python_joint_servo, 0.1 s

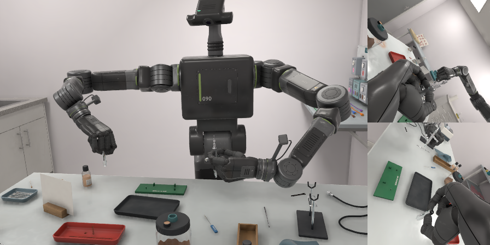R joints 115 89 -117 105 122 -62 -56, 373 -382 150, 3 5 -100, 46 89 5, 1, tips 18 34 106, 19 56 108, 6 44 66, -10 41 59, -21 41 54. L joints 78 27 -114 75 -147 -58 -37, 436 -41 177, -65 -73 21, -75 67 2, 0, tips 18 -36 106, 19 -55 108, 7 -45 62, -11 -43 55, -23 -42 51. Torso joints 370. Base. Camera 1377 -72 502, -97 -5 -24, -4 100 -4
right.servo_j([1.999, 1.557, -2.036, 1.829, 2.126, -1.080, -0.980])
right.gripper.move(0.001)
right.move_thumb(0.018, 0.034, 0.106)
right.move_index(0.019, 0.056, 0.108)
right.move_middle(0.006, 0.044, 0.066)
right.move_ring(-0.010, 0.041, 0.059)
right.move_little(-0.021, 0.041, 0.054)
left.servo_j([1.361, 0.479, -1.984, 1.304, -2.565, -1.008, -0.653])
left.gripper.move(0.000)
left.move_thumb(0.018, -0.036, 0.106)
left.move_index(0.019, -0.055, 0.108)
left.move_middle(0.007, -0.045, 0.062)
left.move_ring(-0.011, -0.043, 0.055)
left.move_little(-0.023, -0.042, 0.051)
torso.move(0.370)
base.move(0.000, 0.000, 0.000)

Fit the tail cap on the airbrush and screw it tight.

right.servo_j([2.031, 1.488, -1.969, 1.933, 2.053, -1.045, -0.693])
right.gripper.move(0.000)
right.move_thumb(0.019, 0.036, 0.105)
right.move_index(0.019, 0.053, 0.106)
right.move_middle(0.006, 0.044, 0.067)
left.servo_j([1.361, 0.479, -1.984, 1.305, -2.565, -1.006, -0.653])
left.move_thumb(0.021, -0.055, 0.095)
left.move_index(0.024, -0.035, 0.091)
left.move_little(-0.022, -0.042, 0.050)
